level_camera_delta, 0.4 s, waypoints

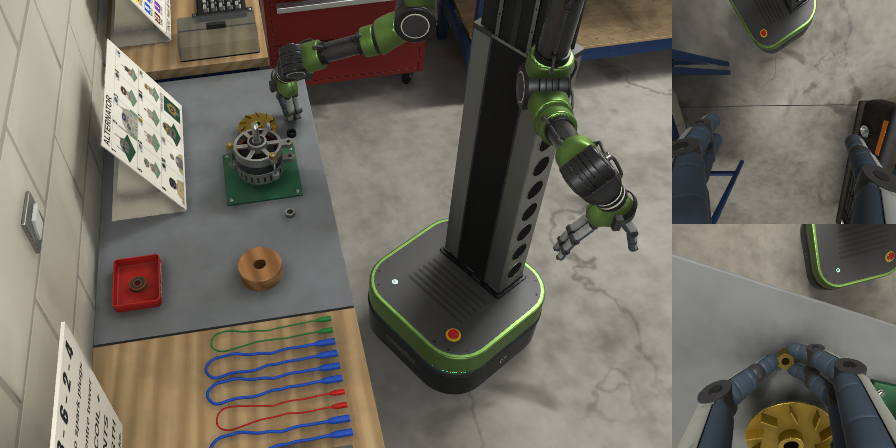R -174 1421 1634, 2 100 -4, 51 -5 -86, 9, tips 0 -14 146, 12 13 147, -12 10 148. L 493 1184 939, 0 100 0, 100 0 6, 126, tips 0 75 145, 12 -74 147, -12 -74 147. Base. Camera 1439, -2 76 65, 100 3 0

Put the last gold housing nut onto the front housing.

R499478497500497500491t500511495i500492497m500490495 L500500500 B500500500
